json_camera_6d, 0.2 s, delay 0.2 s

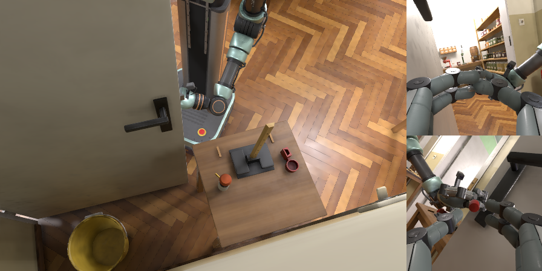R -221 -165 1107, 86 23 -45, -50 34 -80, 30, tips 0 -24 146, 12 23 147, -12 22 147. L -175 -154 1073, -95 -19 -23, 2 -80 60, 0, tips 0 7 128, 12 -2 129, -12 -6 131. Base. Camera 1141, 2 -37 -93
{"right": {"position": [-0.221, -0.165, 1.107], "rotation": [0.030, -0.912, -0.408, -0.502, 0.339, -0.796], "gripper": 0.030, "thumb": [0.000, -0.024, 0.146], "index": [0.012, 0.023, 0.147], "middle": [-0.012, 0.022, 0.147]}, "left": {"position": [-0.175, -0.154, 1.073], "rotation": [0.302, -0.570, -0.764, 0.017, -0.799, 0.602], "gripper": 0.000, "thumb": [0.000, 0.007, 0.128], "index": [0.012, -0.002, 0.129], "middle": [-0.012, -0.006, 0.131]}, "base": [0.000, 0.000, 0.000]}

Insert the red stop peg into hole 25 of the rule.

{"right": {"position": [-0.219, -0.165, 1.107], "rotation": [0.033, -0.912, -0.408, -0.500, 0.339, -0.797], "gripper": 0.029, "thumb": [0.000, -0.024, 0.146], "index": [0.012, 0.023, 0.147], "middle": [-0.012, 0.023, 0.147]}, "left": {"position": [-0.172, -0.155, 1.073], "rotation": [0.304, -0.569, -0.764, 0.017, -0.799, 0.602], "gripper": 0.000, "thumb": [0.000, 0.004, 0.127], "index": [0.012, -0.001, 0.129], "middle": [-0.012, 0.000, 0.128]}, "base": [-0.025, 0.049, -0.017]}
